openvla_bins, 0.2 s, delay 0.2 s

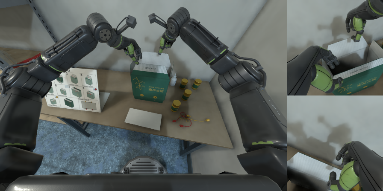R 98 -268 581, -23 51 83, 24 -79 56, 19, tips 17 23 107, 17 70 107, 6 43 69, -10 41 60, -22 40 54. L -29 -190 502, 41 59 69, -18 80 -57, 31, tips 15 -23 124, 24 -70 125, 6 -68 125, -10 -41 61, -22 -40 54. Base. Head 0 50. Camera 1394, 0 -64 -77

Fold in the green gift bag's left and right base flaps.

128 127 127 128 128 128 49 128 128 128 128 128 128 128 128 128 128 128 129 128 128 128 128 127 127 128 128 128 84 128 128 128 128 128 128 128 128 128 128 128 129 128 128 129 128 128 128 128 128
